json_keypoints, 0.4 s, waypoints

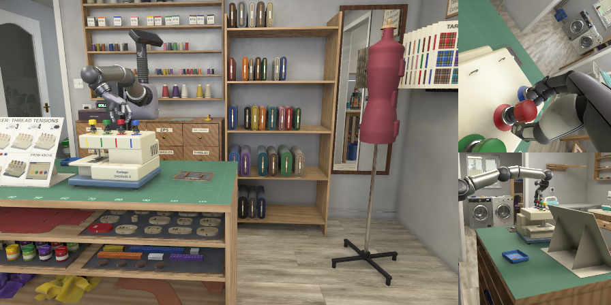R 196 -695 262, 0 0 -100, 100 8 0, 36, tips 13 15 105, 20 63 105, 5 64 105, -9 34 54. Base. Camera 722 -1871 388, -7 98 -21, 100 8 0
{"arm": {"points": [195.8, -695.6, 382.2, 168.0, -697.6, 262.2, 223.7, -692.9, 262.2], "thumb": [12.8, 15.0, 104.7], "index": [20.2, 63.4, 105.3], "middle": [4.8, 63.6, 105.5], "ring": [-8.7, 33.7, 54.2]}, "base": [0.0, 0.0, 0.000]}

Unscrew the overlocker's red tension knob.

{"arm": {"points": [196.0, -694.7, 382.1, 171.1, -682.3, 262.0, 221.2, -707.7, 262.2], "thumb": [12.7, 14.4, 104.7], "index": [20.2, 63.5, 105.3], "middle": [4.8, 63.3, 105.4], "ring": [-8.7, 33.9, 55.4]}, "base": [-0.1, 0.0, 0.000]}
